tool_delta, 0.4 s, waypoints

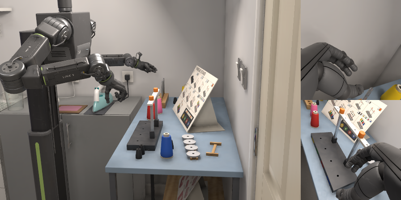R -159 355 1369, -18 94 29, 85 0 53, 40, tips 12 13 105, 20 65 106, 5 66 105, -8 34 55, -18 33 50. L 17 401 2285, 81 56 -19, -23 0 -97, 24, tips 13 -21 105, 20 -58 106, 5 -58 106, -8 -33 55, -18 -32 50. Base. Camera 1449, -1 25 97, 100 3 0

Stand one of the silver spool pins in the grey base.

R500500500500500500501t500500500i500500500m500500500r500500499l500500500 L445501543500500500500t500500500i501499500m500500500r500500500l501500499 B500500500
